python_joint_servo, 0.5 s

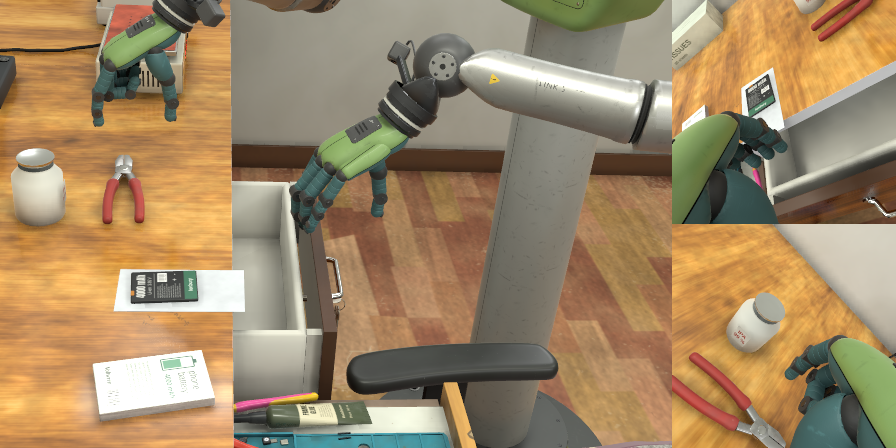R joints 51 9 -33 71 6 -85 44, 713 -139 939, 0 0 -100, 95 -32 0, 55, tips 15 -1 124, 15 94 125, 6 43 75, -10 40 66, -21 39 59. L joints 51 42 -62 102 44 -63 34, 579 151 902, -1 -1 -100, -93 35 1, 80, tips 15 0 124, 21 -94 125, 4 -97 125, -12 -95 122, -28 -97 106. Camera 1236 948 1515, -54 -66 -52, -80 59 8
right.servo_j([0.886, 0.149, -0.579, 1.230, 0.104, -1.477, 0.773])
right.gripper.move(0.055)
right.move_thumb(0.015, -0.001, 0.124)
right.move_index(0.015, 0.094, 0.125)
right.move_middle(0.006, 0.043, 0.075)
right.move_ring(-0.010, 0.040, 0.066)
right.move_little(-0.021, 0.039, 0.059)
left.servo_j([0.895, 0.742, -1.083, 1.773, 0.764, -1.104, 0.596])
left.gripper.move(0.080)
left.move_thumb(0.015, 0.000, 0.124)
left.move_index(0.021, -0.094, 0.125)
left.move_middle(0.004, -0.097, 0.125)
left.move_ring(-0.012, -0.095, 0.122)
left.move_little(-0.028, -0.097, 0.106)

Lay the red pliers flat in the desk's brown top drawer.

right.servo_j([0.942, 0.043, -0.595, 0.975, -0.001, -1.378, 0.919])
right.gripper.move(0.042)
right.move_thumb(0.015, 0.006, 0.124)
right.move_index(0.015, 0.087, 0.125)
right.move_middle(0.006, 0.044, 0.075)
right.move_ring(-0.010, 0.041, 0.066)
right.move_little(-0.021, 0.039, 0.060)
left.servo_j([0.885, 0.648, -1.155, 1.525, 0.849, -0.884, 0.337])
left.gripper.move(0.057)
left.move_thumb(0.015, -0.018, 0.125)
left.move_index(0.021, -0.082, 0.125)
left.move_middle(0.004, -0.088, 0.125)
left.move_ring(-0.012, -0.090, 0.122)
left.move_little(-0.028, -0.093, 0.108)
